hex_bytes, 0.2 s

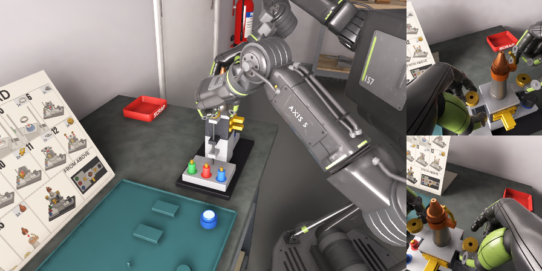R 56 318 716, -17 88 -44, -93 0 36, 23, tips 16 19 125, 15 70 125, 6 44 74, -10 41 66, -22 39 59. L 42 319 614, 17 88 44, 93 0 -36, 21, tips 15 -23 124, 16 -75 126, 7 -44 74, -10 -40 66, -22 -39 59. Base. Camera 507, 1 53 85, 100 -1 0

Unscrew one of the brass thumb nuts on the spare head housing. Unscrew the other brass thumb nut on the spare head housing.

7A68117CF800800800E7D8008008008008008008008008008008008008008008007A28157CB800800800CFD800800800800800800800800800800800800800800800800800800
